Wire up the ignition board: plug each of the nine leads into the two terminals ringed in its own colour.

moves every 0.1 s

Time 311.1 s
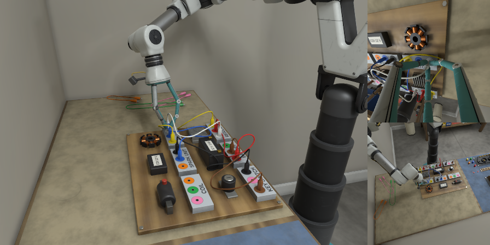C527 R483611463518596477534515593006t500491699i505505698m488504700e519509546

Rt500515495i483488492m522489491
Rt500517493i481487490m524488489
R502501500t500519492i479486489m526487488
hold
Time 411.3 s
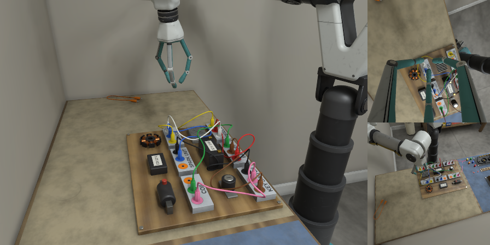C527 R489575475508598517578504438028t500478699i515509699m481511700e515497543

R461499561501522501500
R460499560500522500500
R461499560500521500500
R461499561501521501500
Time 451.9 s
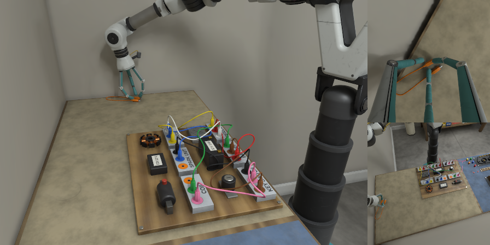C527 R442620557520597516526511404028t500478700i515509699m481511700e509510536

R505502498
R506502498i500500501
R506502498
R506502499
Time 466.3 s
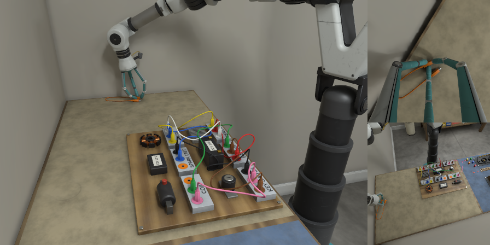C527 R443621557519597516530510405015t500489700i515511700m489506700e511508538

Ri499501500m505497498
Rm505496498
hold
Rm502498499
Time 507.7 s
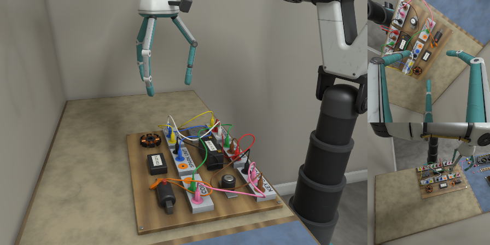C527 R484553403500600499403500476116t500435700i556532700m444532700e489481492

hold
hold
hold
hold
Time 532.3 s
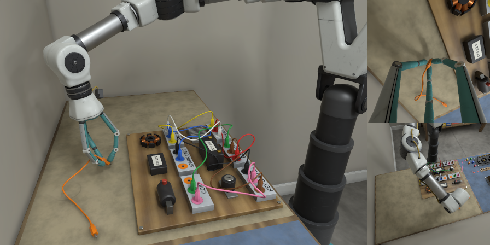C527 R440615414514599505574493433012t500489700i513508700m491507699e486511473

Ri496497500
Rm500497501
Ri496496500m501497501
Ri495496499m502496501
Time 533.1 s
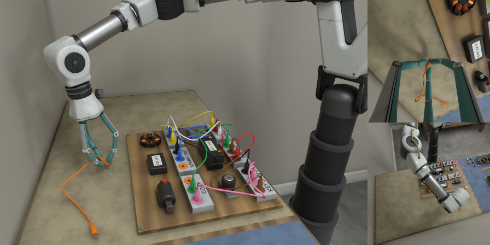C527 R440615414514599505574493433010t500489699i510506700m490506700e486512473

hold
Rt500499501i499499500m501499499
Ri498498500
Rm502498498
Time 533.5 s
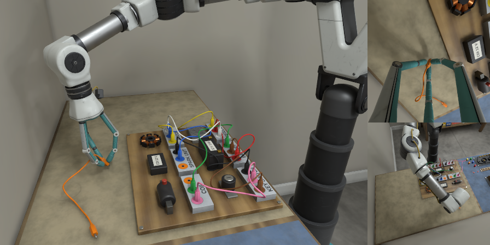C527 R440615414514599505574493433011t500488700i510506700m490506700e486512473

Rt500503499i497498499m503498499
R500493499t500509497i491495496m510495497
R498488498t500514495i485492493m515492494
R496483497t500515494i482490491m518490492
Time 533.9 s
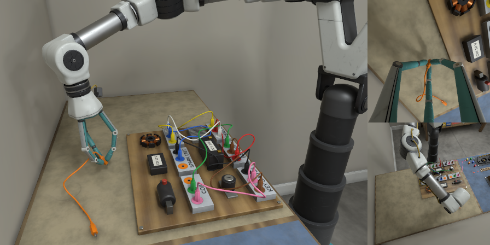C527 R439613413514599505574493433007t500491699i509505699m492505699e486511473

R495483497i482489492m517489492
R496486498i482489492m518489492
Rt500514495i481489492m519488492
Ri481488491m519488491
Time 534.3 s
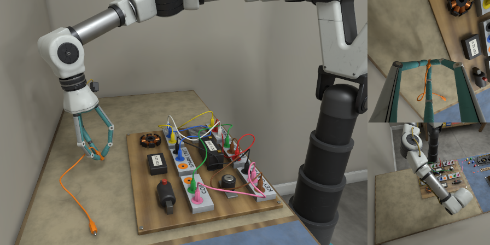C527 R438609413514599505574493433006t500491699i508506699m492505699e486509472

Rm520488491
Rt500515494i480488491
Rm521487490
Rt500516494i479487490
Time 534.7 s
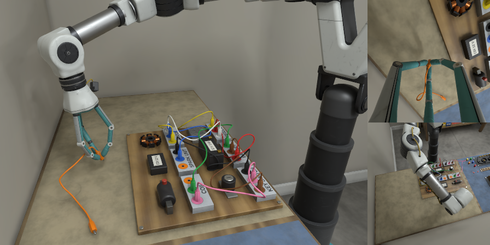C527 R438609413514599505574493433006t500491699i508505699m492505699e486509472

hold
R505494499500499500500i478487489m522486489
R509485498t500517493m523486489e499491504
R517473496499495502500i477486489e498481514
R526462493497490504500e499472525
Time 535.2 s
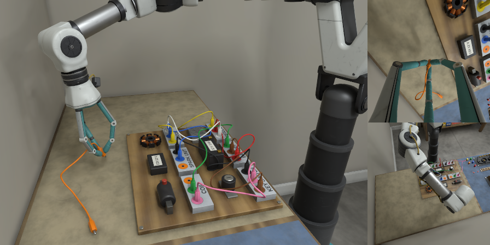C527 R441604412513599505576493435006t500491698i508505699m492505699e486506474

R539459490495482506500
R551462487493476507500
R561471484492471508500
R566481482490467508500
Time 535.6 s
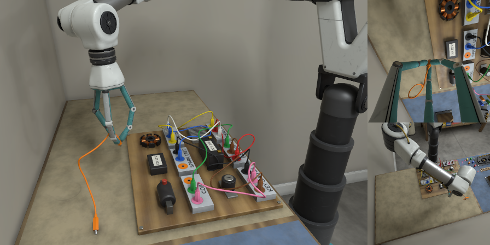C527 R456593407503600499591497459006t500491698i508505699m492505699e486496486

R568490482488465508500
R569496483487465506500
R568500483487466505500
R567504482488468503500
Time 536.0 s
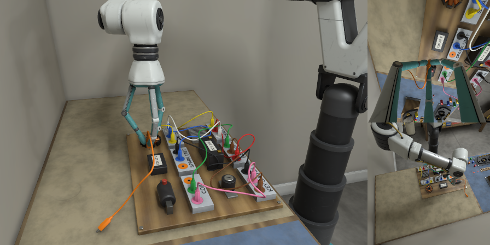C527 R477592401498599485600501497006t500491698i508505699m492505699e488495495

R563509483489473502500e502507510
R556515484491479501500e501509504
R548519487494486501500
R538520489496492500500
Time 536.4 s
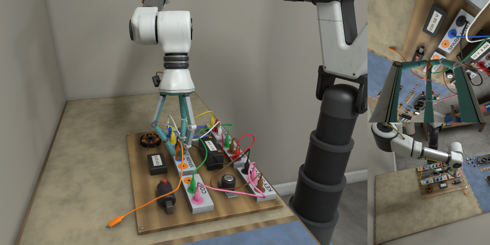C527 R495597395501597476598504520006t500491698i508505699m492505699e488498497

R530520492
R521516494
R515512496
hold
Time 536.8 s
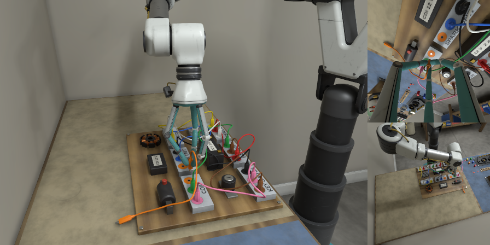C527 R502602393502597475597504522006t500491698i508505699m492505699e488501493

hold
hold
hold
R498506502501501498500
R496512503502502497500
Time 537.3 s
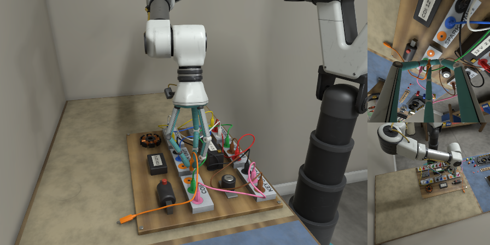C527 R502603393502597475598503522006t500491698i508505699m492505699e488502493

R496515504
R497514502
R500511501
R501509500
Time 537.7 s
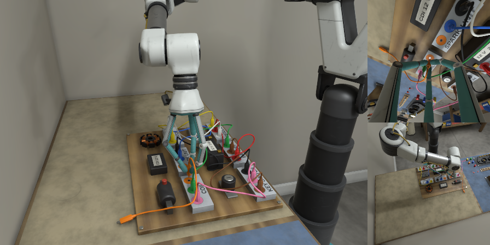C527 R501608394504597476598501520006t500491698i508505699m492505699e488504493

R501508500
R501508500
hold
hold
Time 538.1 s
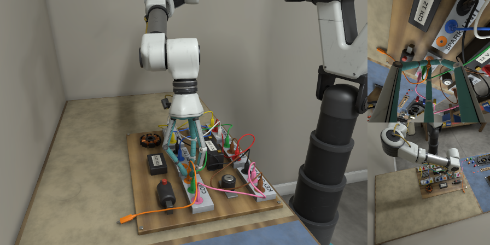C527 R500610394504597476598501520006t500492698i508505699m492505699e488506492

R501502500
hold
R501502500501500500500
hold
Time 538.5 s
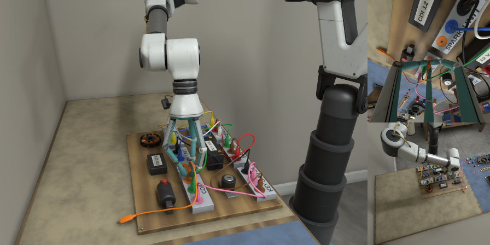C527 R500611394504597476598501520006t500492698i508506699m492505699e488506492

hold
R502504500
R502507500
R502510500
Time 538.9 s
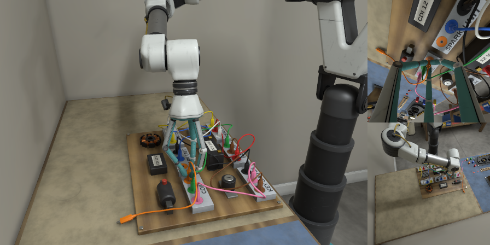C527 R500611394504597476598501520006t500492698i508506699m492505699e488506492

R502510500
R502510501
hold
hold
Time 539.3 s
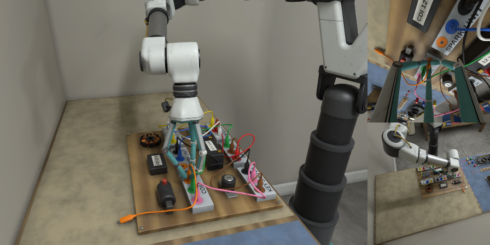C527 R500613394504597476598501520006t500492698i507506698m491505699e488507492

hold
R501500500
R501497500
R501496500
hold
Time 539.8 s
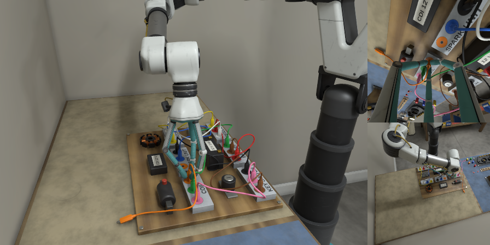C527 R500612394504597477598501520006t500492698i508506699m491505699e488507492

hold
Rt500495499i506503500m494503500
Rt500496498i505503499m496503499
Rm495503499
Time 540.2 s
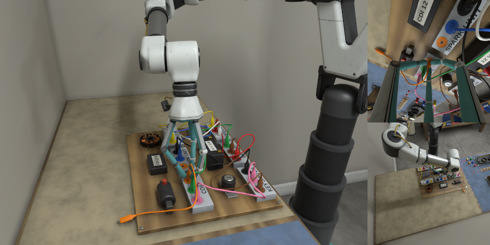C527 R500612394504597477598501520013t500488696i511508698m488507699e488506492

R502498500t500493500i506503500m495503499
Rt500491502i503501501m493504501
Rt500492502m494503501
Rt500496502
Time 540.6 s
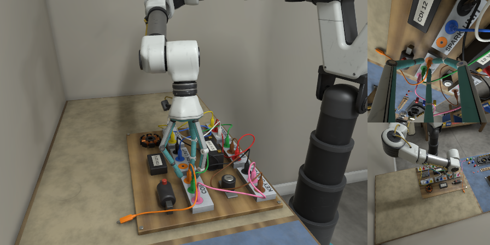C527 R500612394504597477598501520027t500478699i515509699m482510699e488506492

hold
Rt500499501i500500501
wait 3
R502489499501500500500e499491501
R502478499503500500500e499487496
R501463497508496500500e497479488
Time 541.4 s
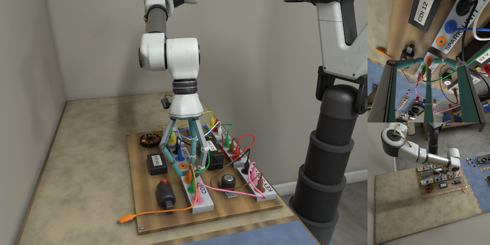C527 R500609394504597478598500520028t500478699i515509700m481511699e487504491

R499454495513492501500
R496452491517483502500
R493454488518476503500
R489460484517470503500
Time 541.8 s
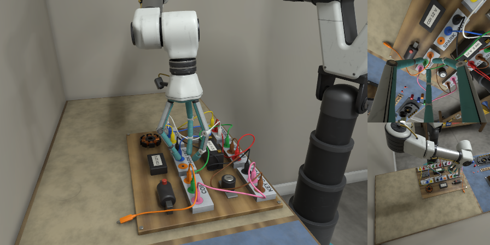C527 R499597393505600491595498531029t500478699i515509700m481511699e486496481

R485467482516468504500
R482475480513466505500
R479481478511464505500e504485458
R477487478507462504500e504490467
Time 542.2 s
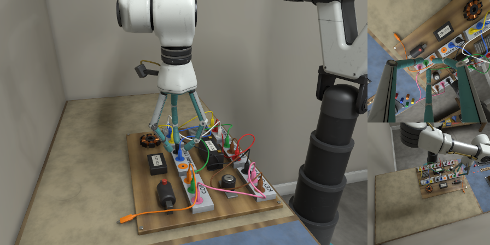C527 R493586388499599511574494567029t500478699i515509700m481511699e486490465

R476492478504461503500e504493474
R474497478502460502500
R474500478500459501500
R474504478500459501500
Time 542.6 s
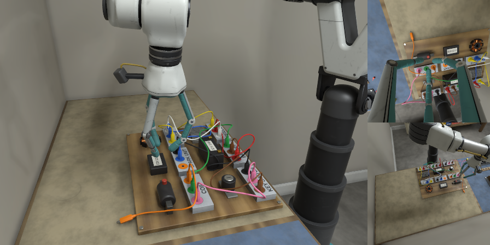C527 R483584381491599512538492592029t500478699i515509700m481511699e487488457

R475508479499458500500
R476513480500458500500
R476518481500458500500
R478525482500459501500
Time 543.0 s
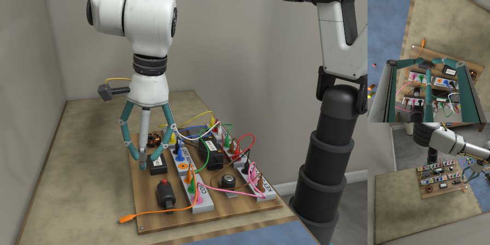C527 R474588374487599507492492599029t500478699i515509700m481511699e488492454

R480530484499459501500
R483536487499461501500
R486540489499464500500
R490539491500473500500
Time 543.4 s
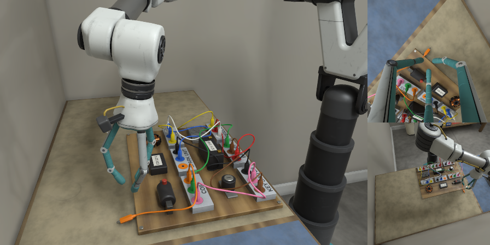C527 R468600368485599501450492586029t500478699i515509700m481511699e488499452

R493535493500482500500
R495527495
R496520497
R498512498
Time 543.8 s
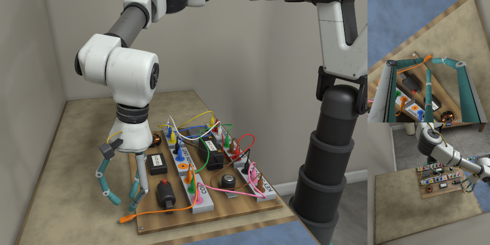C527 R465609366486599499437492578029t500478699i515509700m481511699e489506450

hold
hold
hold
R502499500
hold
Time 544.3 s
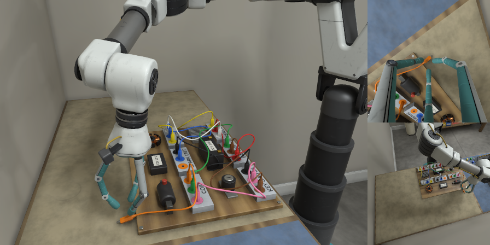C527 R465612366485599498437492577029t500478699i515509700m481511699e489507449

hold
R498506499500497498500
R494513498500493496500
R492520497500492495500
R492521497500492496500
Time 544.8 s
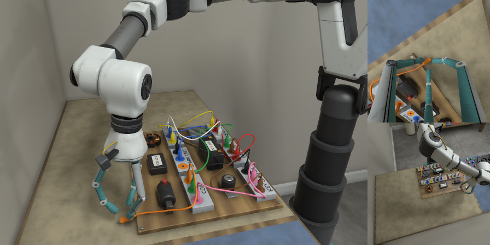C527 R463615366489599498433494574029t500478699i515509700m481511699e489510448

R495519499
R498514500
R501509500500499500500
hold
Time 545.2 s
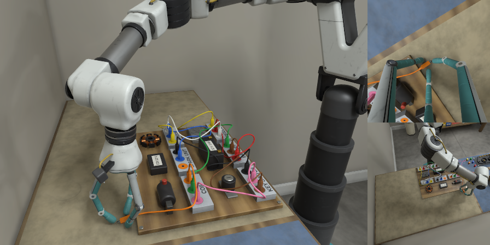C527 R462621365491600497429496571029t500478699i515509700m481511699e491515447

hold
hold
hold
Rt500502501m503498501
hold
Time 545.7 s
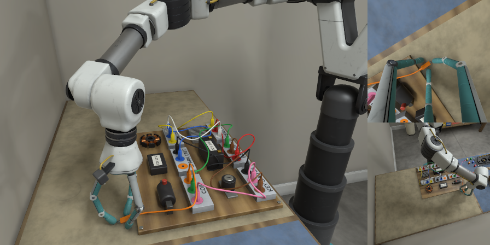C527 R462622365491600497429496571027t500478700i515509700m482510700e491515447

Rt500502501
Rm503498501
Rm504498500
Rm504498500
Rm505497499
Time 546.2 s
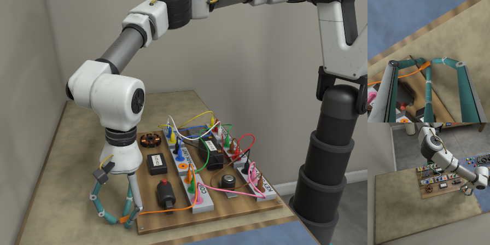C527 R462621365491600497429496571023t500480700i515509700m486508700e491515447

Rm505497499
hold
Rm501499500
hold
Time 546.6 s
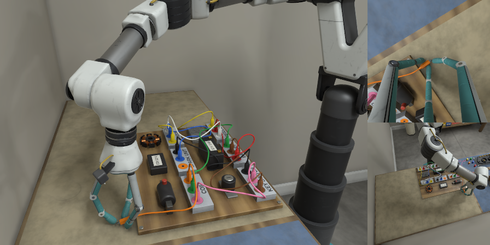C527 R462621365491600497429496571019t500480700i515509700m491505699e491515447

hold
R501499500
R501498500
hold
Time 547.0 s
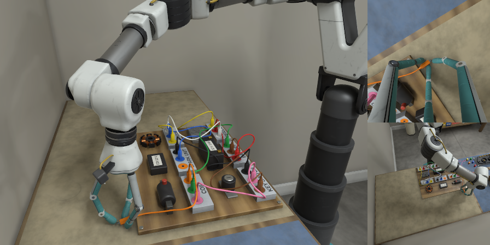C527 R462621365491600497429496571020t500480700i515509700m491505700e491515447

hold
Rt500504501
Rt500505500
Rt500506499
